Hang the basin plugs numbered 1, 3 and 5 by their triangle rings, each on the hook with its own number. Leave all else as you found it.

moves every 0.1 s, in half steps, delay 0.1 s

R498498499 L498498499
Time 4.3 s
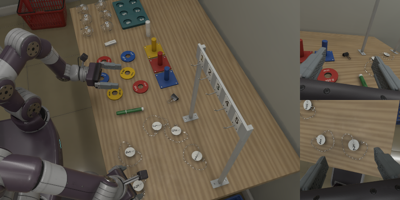C557 R481735321522590538556520420094e415639297 L463734434600508496496499400094e392666414

R498494499 L498494499
R500484500e500486500 L500484500e500486500
R500470500e503470500 L500470500e502470501
R498458499e500458500 L498456499e500458500
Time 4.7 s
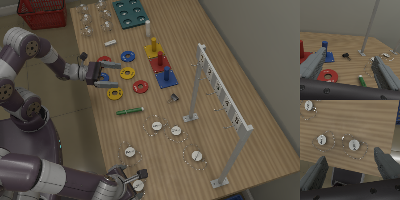C557 R481733321522590538556520420094e415638297 L463732434600508496496499400094e391664413

R498448499e496456499 L498448499e496452495
R498448499e496456499 L498448499e496452495
R498456499e500458500 L498456499e500458500
R498458499e500458500 L498456499e500458500
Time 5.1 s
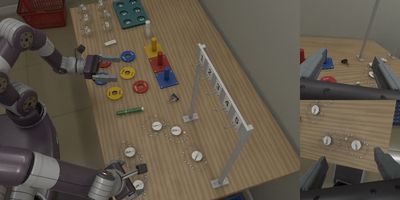C557 R481722321522590538556520420094e414629297 L463721434600508496496499400094e391654412

R500458500e500458500 L500456500e500458500
R500458500e500460500 L498460499e502460501
R498458499e500460500 L498460499e502460501
R498460499e500460500 L498460499e502460501
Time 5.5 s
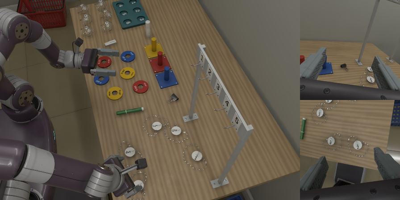C557 R481713321522590538556520420094e414620297 L463712434600508496496499400094e391645413

R498460499e500458500 L500458500e500460500
R498462499e503460500 L500462500e502462501
R498470499e507460500 L498468499e504466508
R500484500e507476500 L498484499
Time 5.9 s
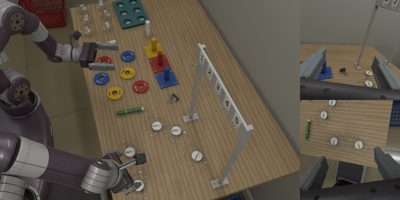C557 R481705321522590538556520420094e414611297 L463704434600508496496499400094e391637413

hold
hold
hold
hold
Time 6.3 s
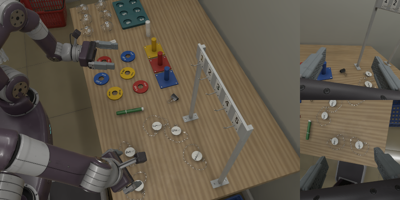C557 R481704321522590538556520420094e415608297 L463703434600508496496499400094e392634414

R501502506500498500460
R508510516498494499460
R525524541498486496474
R539540566496480495500
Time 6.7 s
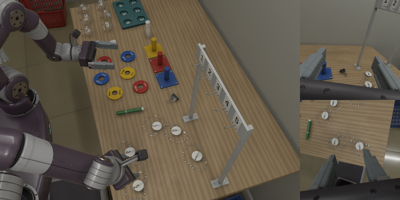C557 R483706323521590538559519421051e417609297 L463703434600508496496499400094e392634414

R550556587496474495500
R558566600498470493500
R561570602498470493500
R560570604499468492500
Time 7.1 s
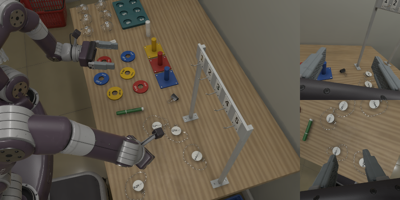C557 R494719343516591538574514434051e435616306 L463703434600508496496499400094e392634414

R562570605500468493500
R562572605500468493500
R562572605502468491500
R560570604502470491500
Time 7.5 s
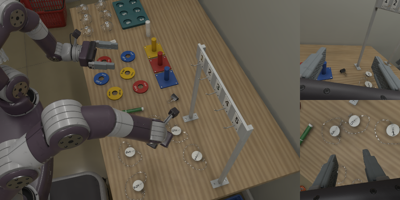C557 R510738369509591540590510457051e457639324 L463703434600508496496499400094e391634414

R556568599502470491500
R552568591502470491500
R544562575503470490500
R534556555503470490500
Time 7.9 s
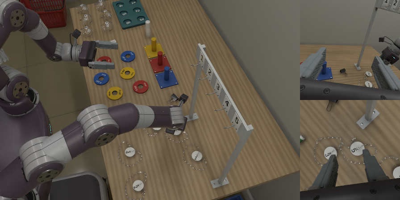C557 R520751387504591540597506476051e465658333 L463703434600508496496499400094e391634414

R519540531504476491500 L498496496
R509526514503482492500
R505510504502490494500
R500504500
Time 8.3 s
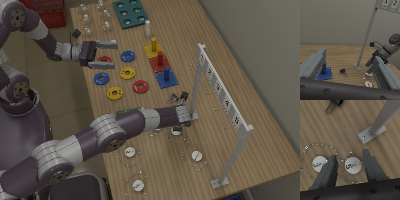C557 R523759393502591542600501493051e468676337 L463703434600508496496499400094e391634414

hold
R500498497501500498500
hold
hold
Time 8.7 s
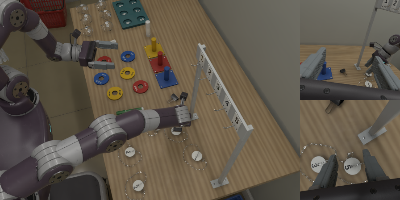C557 R523760393503591542600500493051e468677337 L463703434600508496496499400094e391634414

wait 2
R497496498
hold
R498496496
hold
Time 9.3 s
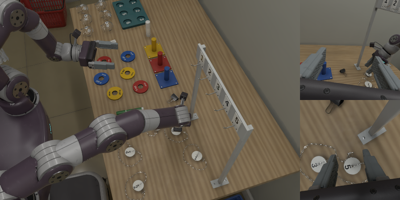C557 R523760393503591542600500493051e468676337 L463703434600508496496499400094e391634414

hold
hold
R498506503500498500473
R497516510500496500500
R500528517500496500500
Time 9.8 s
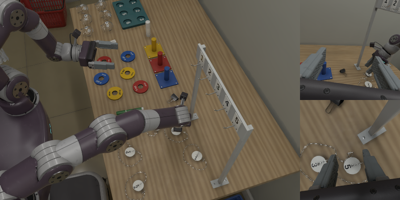C557 R523760393503591542600500494038e468677337 L463703434600508496496499400094e391634414

R500534520500496500500
R498532516501496498500
R498526509
R499514502
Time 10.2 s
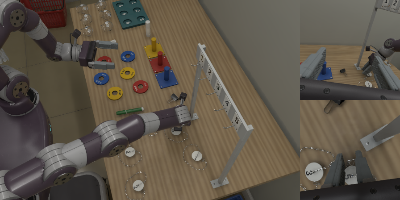C557 R523767397501591542600500497024e467690339 L463703434600508496496499400094e391634414

R498506499
R500502497
hold
hold
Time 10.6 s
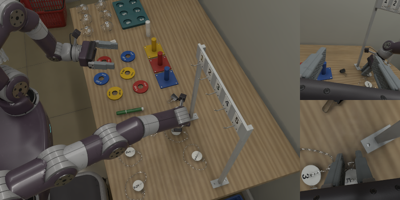C557 R523769398502591542600499497024e467693339 L463703434600508496496499400094e391634414

R500502497500500500497
hold
R497502498500500500497
hold
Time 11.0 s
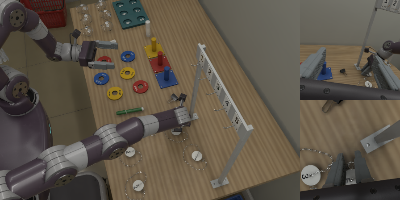C557 R524769398502591542600499497021e467694339 L463703434600508496496499400094e391634414

R497502498500500500497
hold
R498502499500500500497
hold
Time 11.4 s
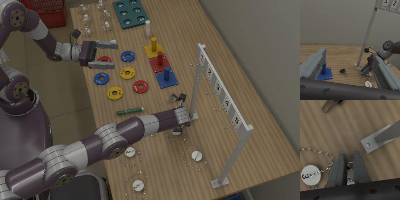C557 R523769398502591542600499497017e467693339 L463703434600508496496499400094e391634414

hold
hold
R497498498
R496494499
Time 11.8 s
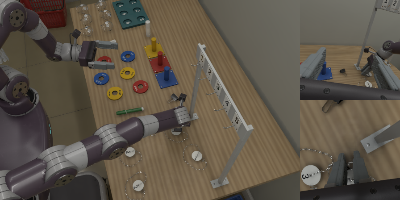C557 R523769398502591542600499497017e467693339 L463703434600508496496499400094e391634414

R493482502500502500500
R488470509500504500500
R473464520500506500500
R460466530502506501500
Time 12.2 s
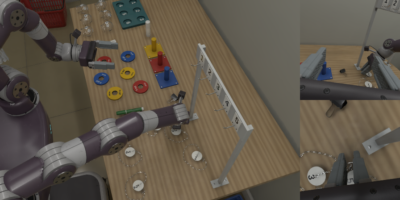C557 R522765399503591542600499495017e467688340 L463703434600508496496499400094e391634414

R449474539500506500500
R441486543500508500500
R437494538500508500500
R436500530500508500500
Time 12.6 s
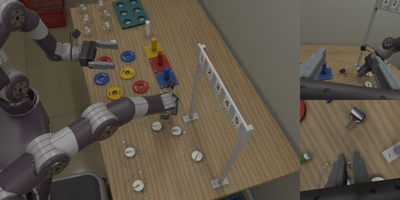C557 R511761408505590542599499489017e461675345 L463703434600508496496499400094e391634414

R433506513499508502500
R432512495499508502500
R443514473502506501500
R458516456502506501500
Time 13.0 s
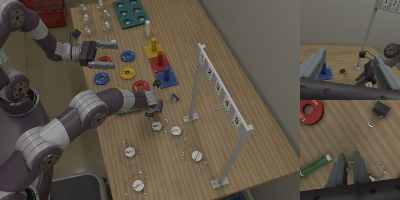C557 R497763410507591542599500483017e455666350 L463703434600508496496499400094e391634414

R474516451500506500500
R486512458500504500500
R494508468499504502500
R498506476
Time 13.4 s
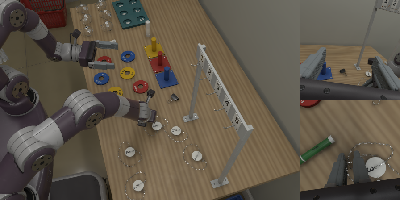C557 R492766401509590542598500479017e453661347 L463703434600508496496499400094e391634414

R499502487
R499500494
hold
R500498497
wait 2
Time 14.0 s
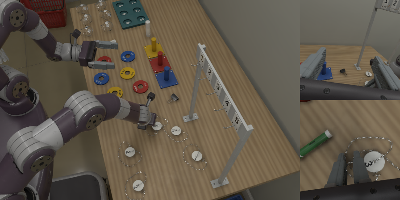C557 R492767399509591541598500479017e454661346 L463703434600508496496499400094e391634414

R498500499501500498505
hold
hold
hold
hold
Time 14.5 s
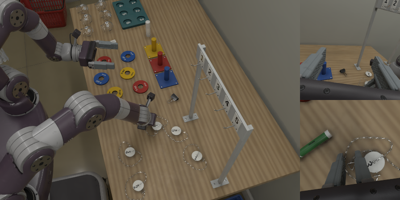C557 R492768399510591541598500479022e454661346 L463703434600508496496499400094e391634414

hold
R498490496
R498478496
R502460494498498499500
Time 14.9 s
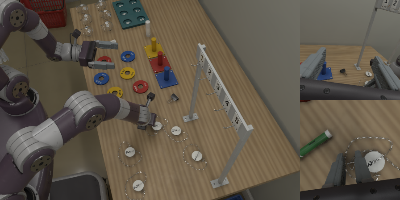C557 R492767399509591541598500479022e454661345 L463703434600508496496499400094e391634414

R509450487497494498530
R525452469490480490500
R544462450483464483500
R565478431477452478500
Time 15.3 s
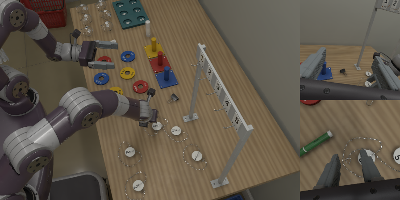C557 R495758396510591539599495486053e453654343 L463703434600508496496499400094e391634414

R577492420471444476500
R581498413467440473500
R582500412467440471500
R582500412467440468500
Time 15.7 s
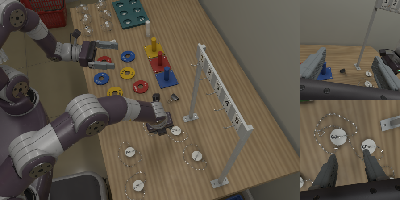C557 R510755380514596525594479528052e459654337 L463703434600508496496499400094e391634414

R582502412465440467500
R582504412462440467500
R581510413459442468500
R575512421457442468500
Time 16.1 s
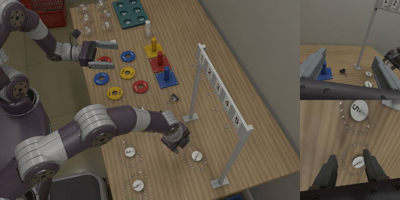C557 R528756362528595510565473571052e464657331 L463703434600508496496499400094e391634414

R564512433457444471500
R546510452459450475500
R528510469464458478500
R515506483476472485500
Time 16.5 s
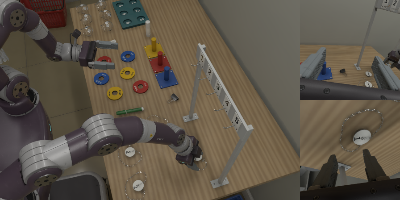C557 R542759348546589497526490596052e467662328 L463703434600508496496499400094e391634414

R505504494487486491500
R501500498495494496500
R500498500498498499500
hold
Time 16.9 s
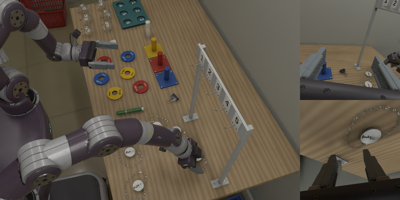C557 R544760346553585494512500599052e467664328 L463703434600508496496499400094e391634414

hold
R504506495500500500466
R508516493
R514526491
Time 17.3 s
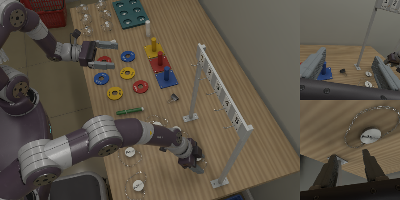C557 R544761346553585494512500599036e467665329 L463703434600508496496499400094e391634414

R517530490
R513528492
R508520496
R501512498
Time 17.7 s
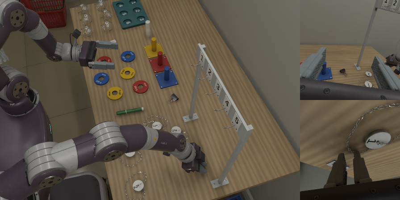C557 R548767345552585494512500599018e470671328 L463703434600508496496499400094e391634414

R498506499
hold
hold
hold
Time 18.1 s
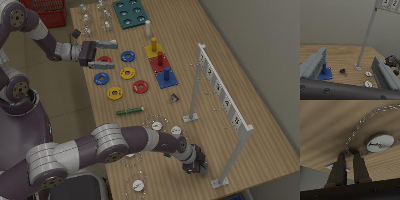C557 R548769345553585494512500599018e470673328 L463703434600508496496499400094e391634414

R498500499500500500482
hold
hold
hold
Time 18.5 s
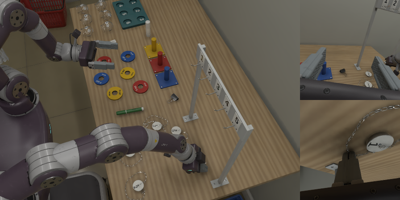C557 R548769345553585494512500599001e470673328 L463703434600508496496499400094e391634414

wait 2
R491496496500500503500
R483494493501502506500
R466492485502504511500
R448492476504506518500
R436496473503506522500
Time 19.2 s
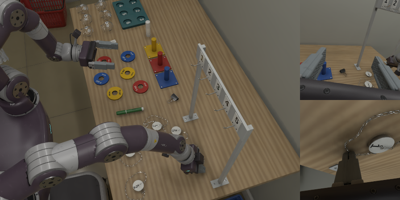C557 R545768343549587494513500599001e469670327 L463703434600508496496499400094e391634414

R431500472504508525500
R429502478504508525500
R431502489505508524500
R433500500503510520500
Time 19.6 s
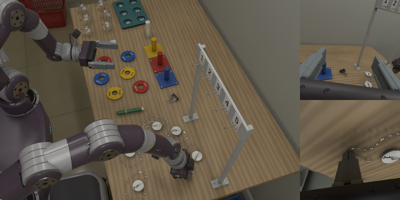C557 R531768338533594494518500598001e468661325 L463703434600508496496499400094e391634414

R437500508504510515500
R441500513503508510500
R446502512501506506500
R461502509500504503500
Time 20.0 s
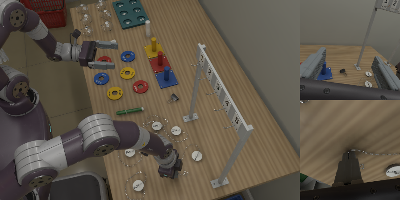C557 R518768340523597495525499597001e466657326 L463703434600508496496499400094e391634414

R476502505499504502513
R487500501
R496498499500500500500
hold
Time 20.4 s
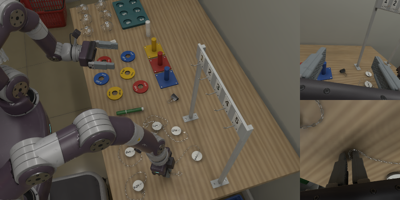C557 R512769341522597493528500596014e463655328 L463703434600508496496499400094e391634414

hold
hold
R498494499
R500486497502500501538
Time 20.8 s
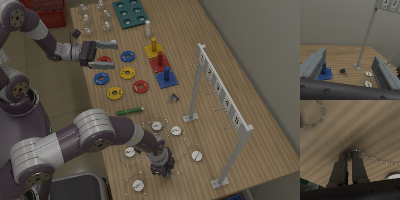C557 R512769341522597494527500596014e463655328 L463703434600508496496499400094e391634414

R504476498502496504500
R511472498500492507500
R524470498499484514500
R536472499500476520500
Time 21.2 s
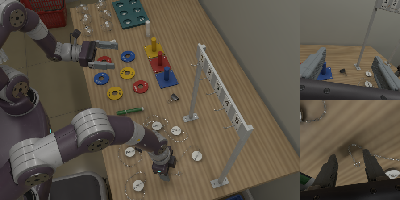C557 R513765341519598495524500597052e463653327 L463703434600508496496499400094e391634414

R540482500503472522500
R540490500506474522500
R528494499505480516500
R516496499504486508500
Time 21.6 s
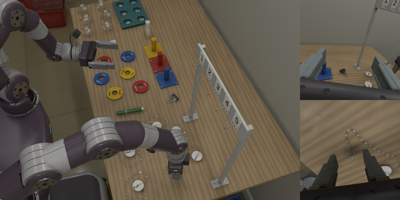C557 R522761341504600499506501600052e469659323 L463703434600508496496499400094e391634414

R506498499
hold
R498498499500500500500
hold
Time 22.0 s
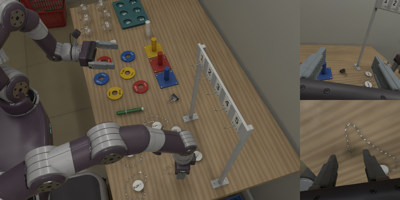C557 R524760341500600501499499600052e471662322 L463703434600508496496499400094e391634414

hold
hold
hold
R500508497500500500473
R501520498500498500500
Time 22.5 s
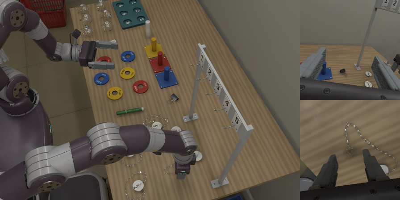C557 R524760341500600500499500600052e471662322 L463703434600508496496499400094e391634414

R504530498500494500500
R504536498500492500500
R501534498
R500526497
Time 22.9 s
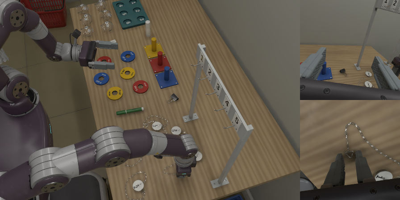C557 R525768341499600500495500600025e472668323 L463703434600508496496499400094e391634414

R498514499500498497500
R498508499
hold
hold
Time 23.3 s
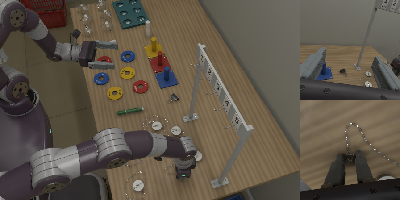C557 R525770341501600500494500600025e473670323 L463703434600508496496499400094e391634414

hold
R498502499500500500497
hold
R498502499500500500497
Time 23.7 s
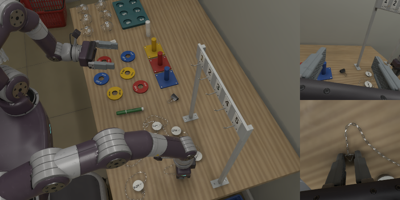C557 R525771341500600500494500600021e473670323 L463703434600508496496499400094e391634414

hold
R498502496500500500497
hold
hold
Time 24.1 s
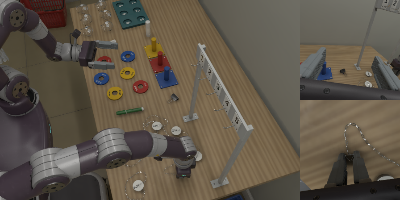C557 R525771341500600500494500600017e473670323 L463703434600508496496499400094e391634414

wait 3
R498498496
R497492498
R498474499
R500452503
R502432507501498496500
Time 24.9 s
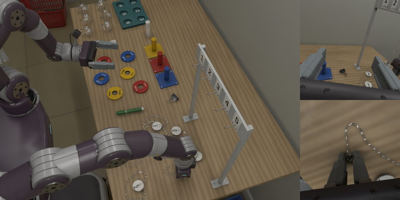C557 R525769341500600500494500600017e472668323 L463703434600508496496499400094e391634414

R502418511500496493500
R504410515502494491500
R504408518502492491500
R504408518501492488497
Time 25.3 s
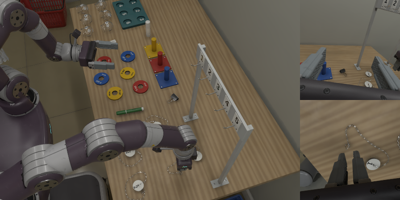C557 R526752344505600501492499600016e468656323 L463703434600508496496499400094e391634414

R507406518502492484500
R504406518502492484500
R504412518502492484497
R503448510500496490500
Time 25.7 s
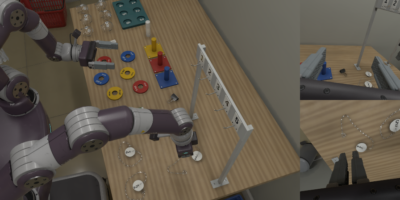C557 R527732348516599503485499599013e461643323 L463703434600508496496499400094e391634414

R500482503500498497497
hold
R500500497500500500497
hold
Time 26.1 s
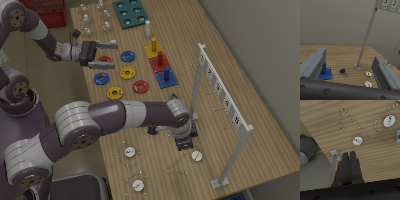C557 R528725349520598504483500599003e458639323 L463703434600508496496499400094e391634414

hold
R498500499502506501540
R500504497503514502540
R501512496506534502540
